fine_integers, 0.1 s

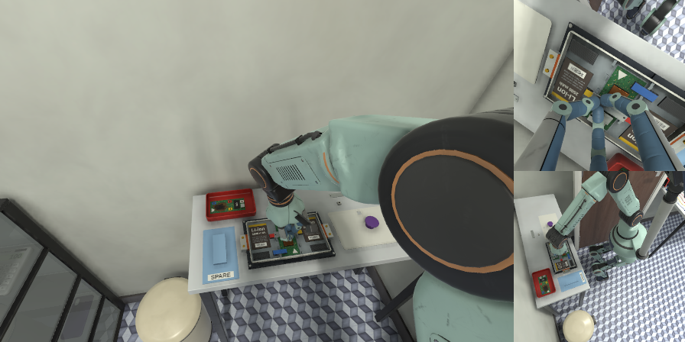R 437 151 829, 6 -25 -97, -21 94 -26, 5, tips 0 -8 145, 10 4 146, -11 4 146. Base. Camera 69 217 1389, 73 6 -68, 8 -100 0
43660,15112,82909,-3425,30643,-4029,463,0,-779,14508,1040,392,14606,-1136,400,14615,0,0,0

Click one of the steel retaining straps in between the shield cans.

43555,15103,82910,-3413,30682,-4049,1524,0,-1511,14612,1440,892,14706,-1310,755,14665,-8,-1,1
